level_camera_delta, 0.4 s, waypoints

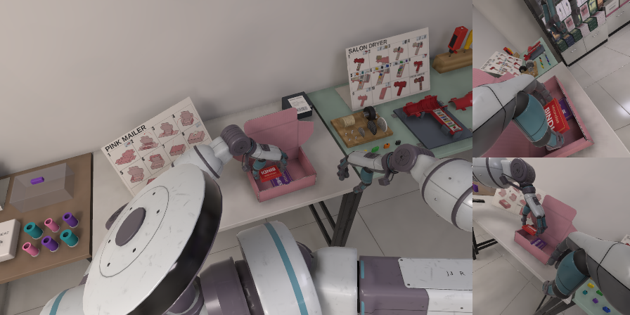R 289 966 663, -19 98 -2, -53 -8 84, 41, tips 21 27 154, 30 89 155, 5 89 154. L 16 1042 788, -4 100 5, -94 -2 -33, 80, tips 22 -8 153, 30 -109 154, 6 -109 155. Base. Camera 2029, -8 77 64, 99 11 0

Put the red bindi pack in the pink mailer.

R500500500500500500500t500500500 L552509539501501499485t500492500i500505501m500503500 B500500500
